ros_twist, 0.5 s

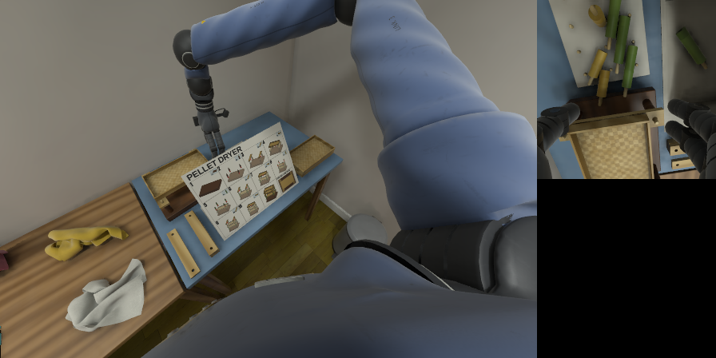R 736 7 949, -8 9 -99, -98 -19 7, 110, tips 0 -71 177, 15 61 178, -15 62 178. Base. Camera 128 -29 1481, 57 -20 -80, -33 -94 0

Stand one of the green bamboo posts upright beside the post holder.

twist: {linear: {x: -0.010, y: -0.021, z: -0.157}, angular: {x: 0.01, y: 0.03, z: -0.07}}
gripper: {position: 0.074}
thumb: {thumb_x: 0.000, thumb_y: 0.027, thumb_z: 0.000}
index: {index_x: 0.000, index_y: -0.035, index_z: 0.000}
middle: {middle_x: 0.000, middle_y: -0.035, middle_z: 0.000}
cmd_vel: {linear: {x: 0.000, y: 0.000}, angular: {z: 0.000}}
